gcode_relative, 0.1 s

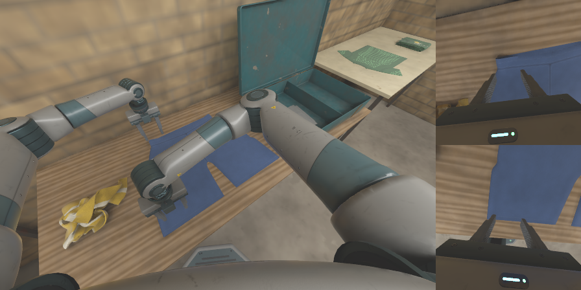R 322 135 94, 0 -2 -100, 45 -89 2, 71. L 708 266 88, 1 -2 -100, 46 -89 2, 69. Base. Head -5 52. Camera 131 -4 712, 61 -6 -79, -9 -100 0

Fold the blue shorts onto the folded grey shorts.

T1 G91 G1 X-6.6 Y9.6 Z-9.2 A-0.1 B-0.1 C0.6 S67.6
T2 G91 G1 X0.9 Y4.0 Z-8.0 A-0.1 B0.0 C0.5 S69.0
